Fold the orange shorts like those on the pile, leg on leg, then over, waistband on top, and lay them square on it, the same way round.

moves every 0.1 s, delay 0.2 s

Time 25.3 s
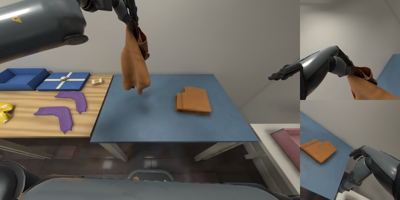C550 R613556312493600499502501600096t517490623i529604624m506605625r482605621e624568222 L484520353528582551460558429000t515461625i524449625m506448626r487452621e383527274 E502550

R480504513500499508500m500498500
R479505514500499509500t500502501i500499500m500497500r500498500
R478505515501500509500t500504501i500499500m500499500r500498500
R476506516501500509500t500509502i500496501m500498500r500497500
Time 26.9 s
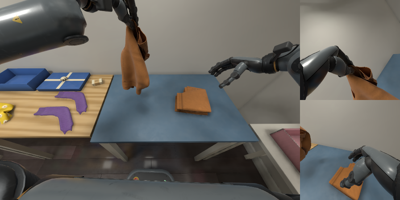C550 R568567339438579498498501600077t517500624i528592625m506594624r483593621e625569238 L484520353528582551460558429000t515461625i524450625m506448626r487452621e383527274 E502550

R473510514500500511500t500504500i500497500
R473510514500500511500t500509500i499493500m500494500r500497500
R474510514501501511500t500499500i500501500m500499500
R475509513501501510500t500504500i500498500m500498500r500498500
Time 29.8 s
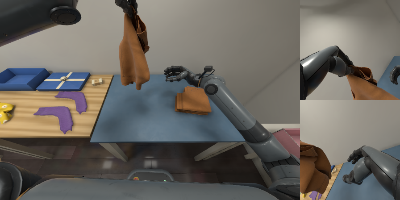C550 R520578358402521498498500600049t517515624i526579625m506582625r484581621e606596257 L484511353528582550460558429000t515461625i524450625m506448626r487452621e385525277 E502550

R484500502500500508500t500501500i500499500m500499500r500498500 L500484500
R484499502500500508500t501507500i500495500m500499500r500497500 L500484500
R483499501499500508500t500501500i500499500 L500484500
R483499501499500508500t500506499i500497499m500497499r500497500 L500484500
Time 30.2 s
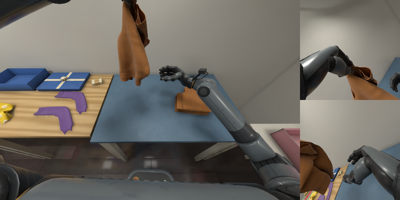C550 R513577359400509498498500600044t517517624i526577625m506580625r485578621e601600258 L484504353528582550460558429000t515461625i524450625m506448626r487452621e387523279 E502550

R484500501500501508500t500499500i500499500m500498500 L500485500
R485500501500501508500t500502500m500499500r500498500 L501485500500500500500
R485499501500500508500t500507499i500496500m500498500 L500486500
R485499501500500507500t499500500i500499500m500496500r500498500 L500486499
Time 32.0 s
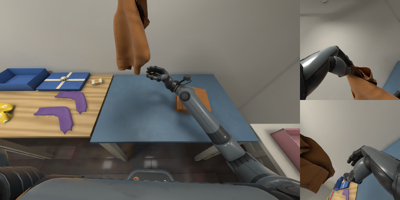C550 R498576360402482499498500600035t517521623i526572624m506573624r485573621e587609260 L484490353528582550460558429000t515461625i524450625m506448626r487452621e392517282 E502550

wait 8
R496499500500500501500t500499500i500501500
R492499500500500502500t500498500i500502500m500501500r500501500
R489499500500500503500
R488498499500500503500t500498500i500502500m500502500r500502500
R488498499500500503500
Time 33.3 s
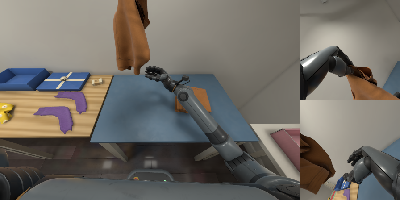C550 R495575360402480499498500600037t517520623i526574624m506573624r485574621e585610261 L484490353528582550460558429000t515461625i524450625m506448626r487452621e392517282 E502550

R487498499500500504500t500498500i500502500m500502500r500502500
R486497500500500504500
R485497500500500504500t500498500i500502500m500502500r500502500
R485496500500500504500
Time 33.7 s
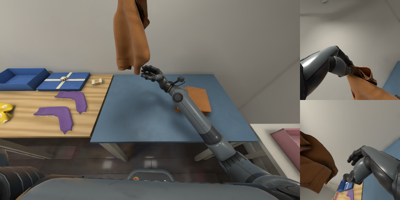C550 R489574360403475498498500600041t517518623i526576625m506576624r485576621e579612262 L484490353528582550460558429000t515461625i524450625m506448626r487452621e392517282 E502550

R485496499500500504500
R485496499500500504500
R486495500500500504500
R486494500500501503500
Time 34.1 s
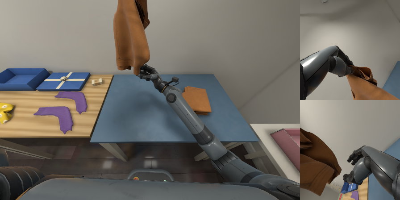C550 R482572360405468498498500600043t517517623i526577625m506577624r485577621e573614263 L484490353528582550460558429000t515461625i524450625m506448626r487452621e392517282 E502550

R486493499500501502500
R487493499500500502500
R489494500500500502500e492500504
R490494500500500503500e493500505
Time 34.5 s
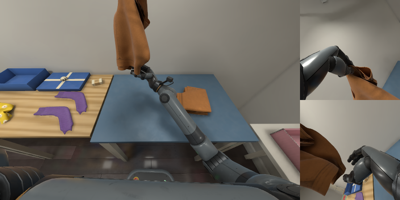C550 R477569360406465499499500600043t517517623i526577625m506577624r485577621e565616263 L484490353528582550460558429000t515461625i524450625m506448626r487452621e392517282 E502550

R490493499e491500503
R491493499500500502500e490500501
R492495499e490501501
R496498500500500501500e493501500
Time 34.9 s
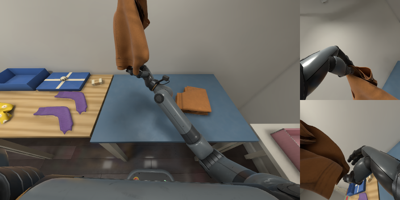C550 R473566360408462499499500600043t517517623i526577625m506577624r485577621e562615264 L484490353528582550460558429000t515461625i524450625m506448626r487452621e392517282 E502550

R499499500e497500500
hold
hold
hold
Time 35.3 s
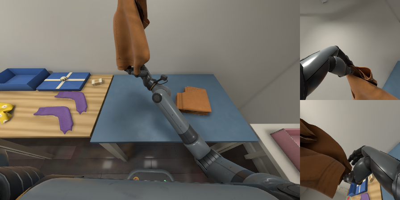C550 R472566360408461499499500600043t517517623i526577625m506577624r485577621e560616264 L484490353528582550460558429000t515461625i524450625m506448626r487452621e392517282 E502550

hold
hold
hold
hold
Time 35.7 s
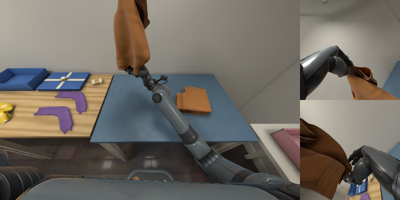C550 R472566360408461499499500600043t517517623i526577625m506577624r485577621e560616264 L484490353528582550460558429000t515461625i524450625m506448626r487452621e392517282 E502550

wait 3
R500499500t500502500i500498500m500498500r500498500
R500498500t500506500i500497500m500499500r500495500
R500498500t500502500i500498500m500498500r500498500
R499497499t500504500i500496500m500495500r500495500
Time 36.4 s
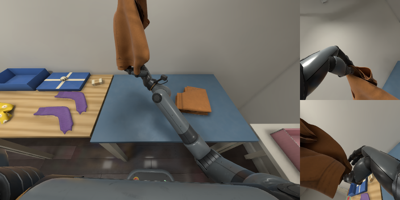C550 R472565360408461499499500600040t517519623i526575625m506576624r485575621e560616264 L484490353528582550460558429000t515461625i524450625m506448626r487452621e392517282 E502550

Rt500503500i500496500r500495500
R500498500i500496500m500495500
R500498500t500503500i500496500m500495500r500495500
R500498500t500503500i500496500m500495500r500496500
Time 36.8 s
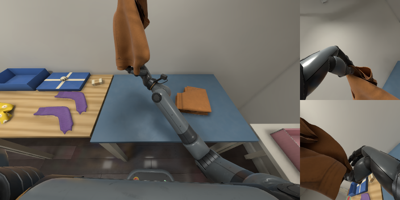C550 R472564360408461499499500600031t517523623i526571624m506570624r485569621e559616264 L484490353528582550460558429000t515461625i524450625m506448626r487452621e392517282 E502550

Rt500503500i500496500m500495500
R500499499t500503500i500496500
Ri500499500m500499500r500498500
Rt501515496i499492498m500496499r500495500
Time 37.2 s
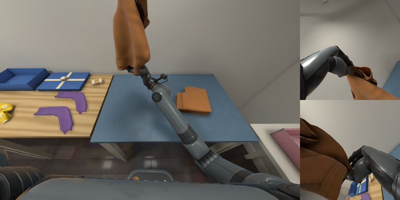C550 R472564360408461499499500600023t517526623i525566625m506565624r486566621e559616264 L484490353528582550460558429000t515461625i524450625m506448626r487452621e392517282 E502550

R500500500t503525491i499486495m500493497
Rt502523492i499487496m500493497r500496500
Rt501510497i500494498m500496499r500497500
Rt501508498i499494499m500497500r500497500
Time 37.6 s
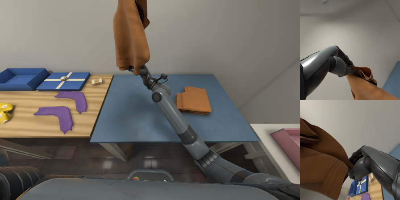C550 R472564360408461499499500600000t518542619i525558622m506559622r486561621e559616264 L484490353528582550460558429000t515461625i524450625m506448626r487452621e392517282 E502550

Rt503517493i499487496m500494499r500497500
Rt503519491i499486495m500493498r500497500
Rt503520490i499484494m500492497r500497500
Rt503520490r500497500
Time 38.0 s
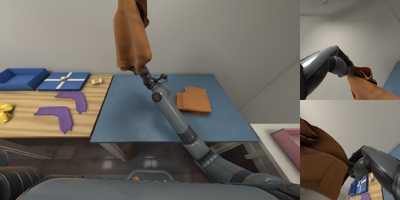C550 R472564360408461499499500600000t518544619i525558623m506557623r486557621e559616264 L484490353528582550460558429000t515461625i524450625m506448626r487452621e392517282 E502550

Rt503521490i499483494m500493498r500497500
Rm500492497
Rt503522489i499483493m500492497r500498500
Rt503523488i499482492m500491496r500498500
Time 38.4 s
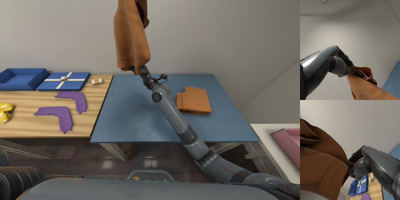C550 R472564360408461499499500600000t518544620i524557624m506555623r487554621e559616264 L484490353528582550460558429000t515461625i524450625m506448626r487452621e392517282 E502550

Rr500498500
hold
hold
Ri498481492
hold
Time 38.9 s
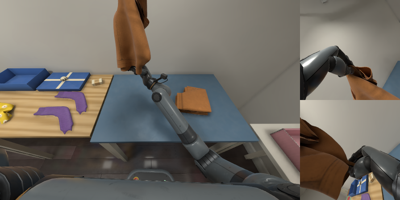C550 R472564360408461499499500600000t518544620i524557624m506555623r487552621e559616264 L484490353528582550460558429000t515461625i524450625m506448626r487452621e392517282 E502550

hold
Rt503524488r500499500
hold
Rm500491496
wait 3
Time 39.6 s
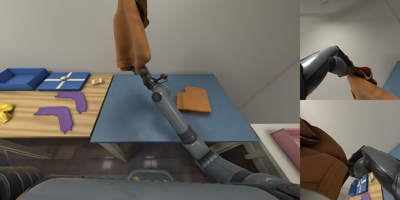C550 R472564360408461499499500600000t518544621i524557624m506555624r487551621e559616264 L484490353528582550460558429000t515461625i524450625m506448626r487452621e392517282 E502550

hold
R504499500500500498500 L494500500
R507499500500500497500e508499502 L487500500500501500500
R508498500500500496500e512498503 L483500500
R509497500500500495500e512497503 L483500501500501500500
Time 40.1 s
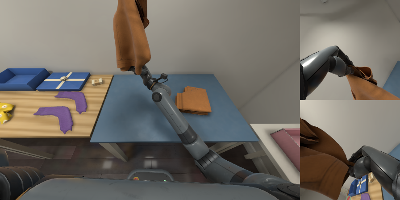C550 R473564360407463499499500600000t518544621i524557624m506555624r487551621e560616264 L482490353528582550460558429000t515461625i524450625m506448626r487452621e390518281 E502550

R510496500500500495500e510498502 L483502501500502500500
R510496500500500495500e509498502 L482503501
R510495500500500495500 L481503501500501500500
R510493500501500495500 L480503501500501500500
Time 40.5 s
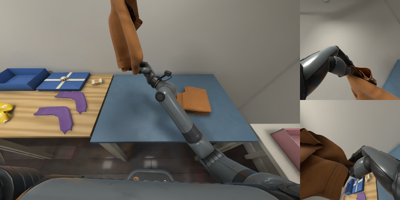C550 R476563360405469499499500600000t518544621i524557624m506555624r487551621e564615265 L475490354530582550459558430000t515461625i524450625m506448626r487452621e386520275 E502550

R511493500501500494500 L480505501499502501500
R511492500500500494500 L480505501
R512492500500500494500 L480506502500502500500
R511491500500500494500 L480506501
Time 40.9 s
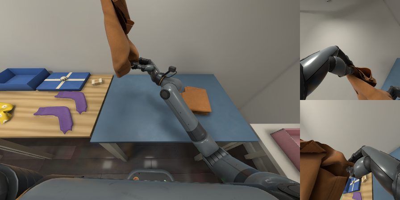C550 R481561360403477499499500600000t518544621i524557624m506555624r487551621e568613267 L466493354530582548457557430000t515461625i524450625m506448626r487452621e383521269 E502550

R511490500500500494500 L480507501500502500500
R512489500500500493500 L480508501
R512489500500500492500 L481509502500502500500
R512488500501501492500 L481510502
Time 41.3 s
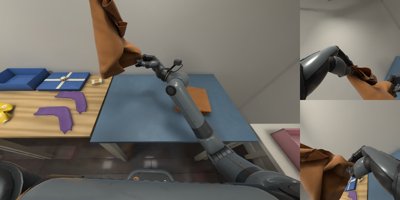C550 R486557360401487499499500600000t518544621i524557624m506555624r487551621e573610269 L458495355532582548455557432000t515461625i524450625m506448626r487452621e379522261 E502550

R512485500502502491500 L480512502500502500500
R513483500502502491500 L479514501500502500500
R513479499501502490500 L478516502500502500500
R513478499501503490500 L479519502500502500500
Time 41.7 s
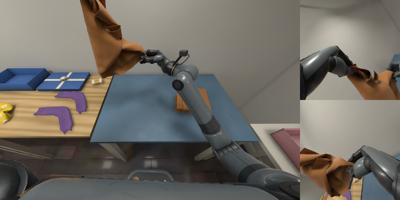C550 R491552360400500500500499600000t518544621i524557624m506555624r487551621e578606274 L449501356533582547453558433000t515461625i524450625m506448626r487452621e377522253 E502550

R513476500502503490500 L480521502500502500500
R512475500502502490500 L481522502500502500500
R511474500502502490500 L482522502500502500500
R510475499502503490500 L485523501500502500500
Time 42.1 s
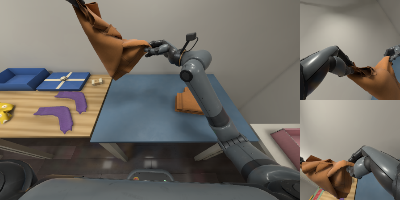C550 R496543360401515504504496600000t518544620i524557624m506555624r487551621e583598280 L440509357535581546451558435000t515461625i524450625m506448626r487452621e377520244 E502550

R507475499502503490500m500490496 L489523500500502500500
R505476499502502490500 L493522500500502500500
R503477500502502491500r500499500 L496522500500502500500
R501479500502503492500t503524487i498480491 L499521500
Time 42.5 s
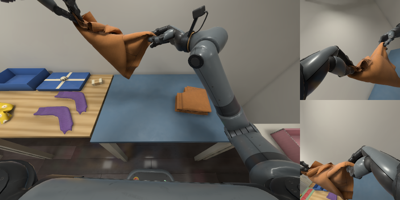C550 R500533360405529509507492599000t518544620i524557624m506554624r487551621e587588288 L435519357537581546450559437000t515461625i524450625m506448626r487452621e378518239 E502550

R500480499502503493500 L502520500500502500500
R500480499502503493500 L503520500
R500481500502503494500 L505519500500502500500
R500481500503503494500 L506520500
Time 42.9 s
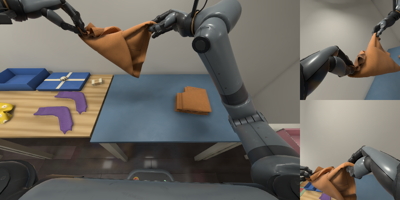C550 R500525360409540513509488599000t518544620i524557625m506554624r487550621e587578294 L435528357538581545448559438000t515461625i524450625m506448626r487452621e378518239 E502550

R500482499503502494500 L508519500499501501500
R499482499502502494500 L509518500499502501500
R499483500502503494500 L510518500
R499483500502503495500 L511519500500501500500
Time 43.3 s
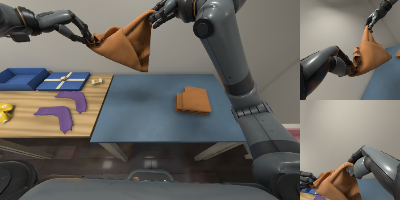C550 R500517360414548518511484598000t518544620i524557625m506554624r487550621e587569298 L438536358539581544446558439000t515461625i524450625m506448626r487452621e377519240 E502550

R499484500502502495500 L512518499500501500500
R499484500502502495500 L514516499500501500500
R500485500502502495500 L514516500500501500500
R499485500502502496500 L514516500500502500500
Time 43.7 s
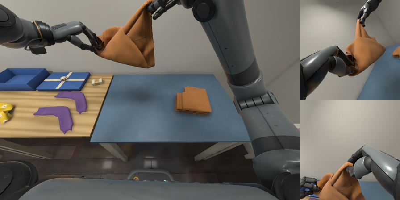C550 R499511360419555522513480597000t518544620i524557625m506554624r487550621e585561301 L443544358540581543445558440000t515461625i524450625m506447626r487452621e377520242 E502550

R499486500502502496500 L514515499
R499486500502502496500 L514516499500501501500
R499486500502502497500 L515515499
R499488500502502497500t504525487 L514513499
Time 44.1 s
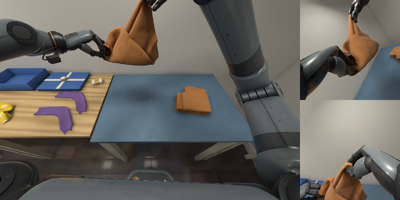C550 R498506361424560526514476596000t518544620i524557625m506554624r487550621e583554303 L449550358541581542444559441000t515461624i524450625m506447626r487452621e376522245 E502550

R500491500 L508509499
hold
Ri498480491
Rm500490495
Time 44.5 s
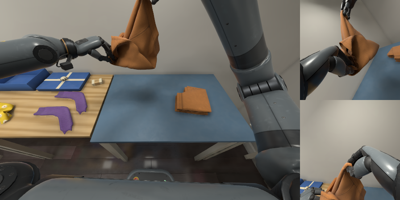C550 R497503361427563528515474595000t517544621i524557625m506554624r487550621e582551304 L454554358541581542444559442000t515461624i524450625m506446626r487452621e376524247 E502550

hold
Rr500499500
hold
hold
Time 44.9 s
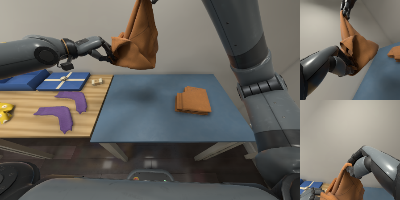C550 R497503361427563528515474595000t517544621i524557625m506554624r487550621e582551304 L454554358541581543444559442000t515461624i524450625m506446626r487452621e376524247 E502550

hold
hold
hold
hold
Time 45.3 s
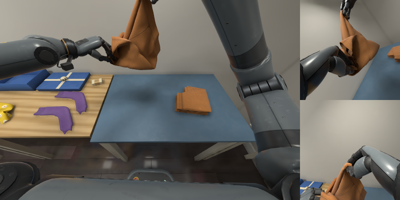C550 R497503361427563528515474595000t517544621i524557625m506554624r487549621e582551304 L454554358541581543444559442000t515461624i524450625m506446626r487452621e376524247 E502550

hold
hold
L500499500500500500500
hold
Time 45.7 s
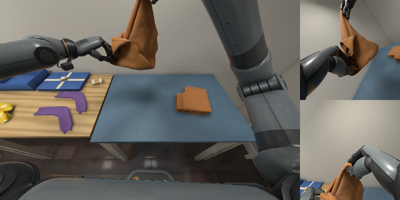C550 R497503361427563528515474595000t517544621i524557625m506554624r487549621e582551304 L454554358541581543444559442000t515461624i524450625m506446626r487452621e376524247 E502550

hold
hold
L499503499m500513493
Lt505473487i499512494m500506495r499494501
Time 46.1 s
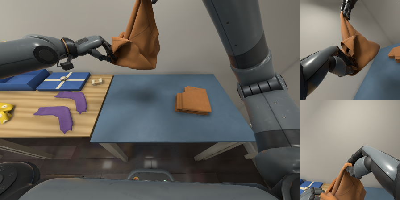C550 R497503361427563528515474595000t517544621i524557625m506554624r487549621e582551304 L455553358542580543444560442000t515461624i524450625m506446626r487452621e376524247 E502550

Lt503499497i501492500m500490498r499486501
Lt502521500i502475501m500480499r498477500
Lt502526500i502477500m500483499r498474500
Lt501525500i502480499m500484500r499484499
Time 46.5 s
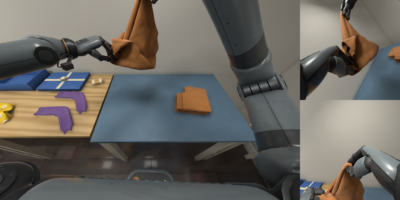C550 R497503361427562529515474595000t517544621i524557625m506554624r487549621e582551304 L455554357542580543444560442001t516460623i524445625m506441625r487443622e376524247 E502550

L500499500t500510499i501491499m500492500r499492499
Li500497499
Lm500499500
hold
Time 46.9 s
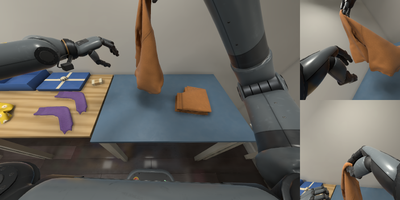C550 R497502361427562529515474595000t517544621i524557625m506554624r487549621e582551304 L454554358541581543444559442046t517485623i526422625m506423624r485423621e376524247 E502550

hold
Li500500501
hold
hold
